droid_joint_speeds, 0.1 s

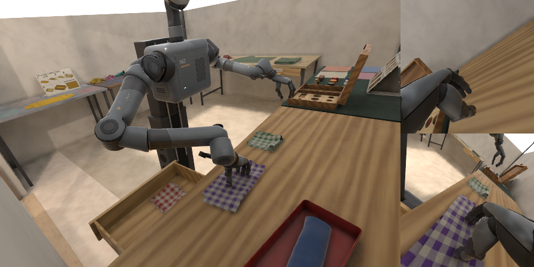R joints 16 61 -41 116 86 -57 -55, 425 -166 825, 0 2 -100, -1 100 2, 68, tips 17 5 124, 28 90 125, 6 91 125, -16 90 121. L joints -48 59 21 132 32 -39 38, 411 472 963, 21 3 -98, -96 -19 -21, 28, tips 17 -25 124, 26 -69 125, 6 -69 125, -15 -69 121. Torso joints 705. Base. Camera 749 -716 1379, -58 66 -47, 78 61 -11

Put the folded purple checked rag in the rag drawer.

[0.00, -0.02, -0.01, -0.05, 0.00, 0.01, -0.04, 0.27, 0.000, 0.000, 0.000, 0.000, 0.000, 0.000, 0.000, 0.000, 0.000, 0.000, 0.000, 0.000, 0.01, 0.00, 0.00, -0.01, 0.00, 0.00, 0.00, 0.71, 0.000, 0.000, 0.000, 0.000, 0.000, 0.000, 0.000, 0.000, 0.000, 0.000, 0.000, 0.000, 0.000, 0.000, 0.000, 0.00]
